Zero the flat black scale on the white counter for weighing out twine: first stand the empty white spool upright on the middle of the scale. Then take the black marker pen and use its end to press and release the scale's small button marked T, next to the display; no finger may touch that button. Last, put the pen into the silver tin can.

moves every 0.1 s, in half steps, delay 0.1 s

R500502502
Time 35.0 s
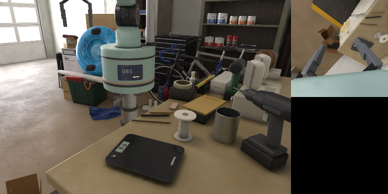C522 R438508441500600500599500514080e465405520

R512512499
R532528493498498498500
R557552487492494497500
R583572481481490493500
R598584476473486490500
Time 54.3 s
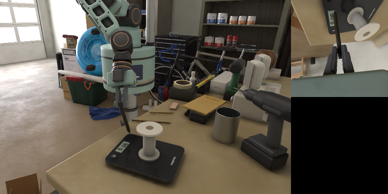C522 R480571385501580440598487485010e428465473

R474502426478478522500e505520490
R474512428481482518500
R480524445489490511500
R487530467
R497524486
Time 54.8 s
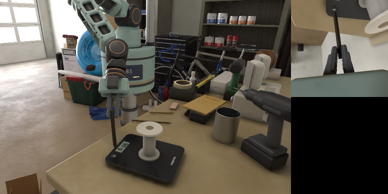C522 R475572371500571430600499500010e429473470

R500514496
hold
hold
hold
R498508502
R500516502
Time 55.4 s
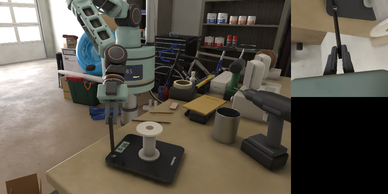C522 R475575370500571430600500500010e429475469

R500522502
R500520502
R500516502
R498512502
hold
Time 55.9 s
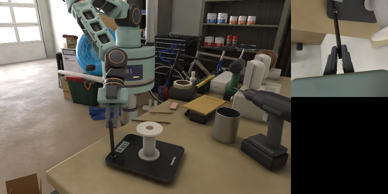C522 R475578370500571429600500500010e429477468

hold
R500484502e499474508
R500456502500498502500
R502418500500492502500
R506392502500484502500e515388533
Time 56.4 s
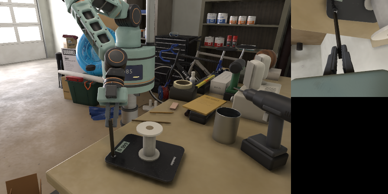C522 R475575369500571429600500501010e429473470

R516382505502472502500e525372540
R529388508504462504500e541370541
R553404516504454504500
R578422524504452504500
R599446532504452504500
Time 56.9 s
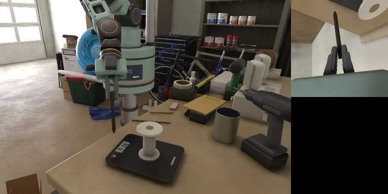C522 R480552371515572433597502524010e437450476

R611466535504452504500
R616480541502452504500
R616484547502452504500
R616494547504452504500
R616500541504452506500
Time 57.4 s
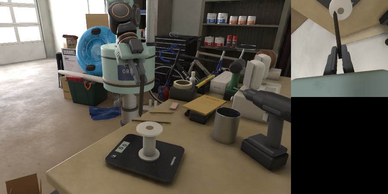C522 R504545378535574443583504555010e464437477

R616498543504452506500
R616494549504454506500e583484509
R616494549504452504500e579490508
R616496545504452504500
R616494545504452504500
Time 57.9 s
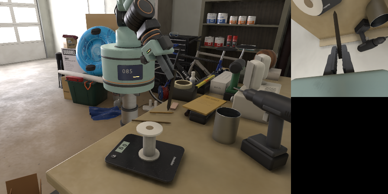C522 R528544387549577460560504580010e480436478

R614494547504452504500
R614492547504452504500
R614496547504452504500
R614494547504452504500
R612494547504452504500
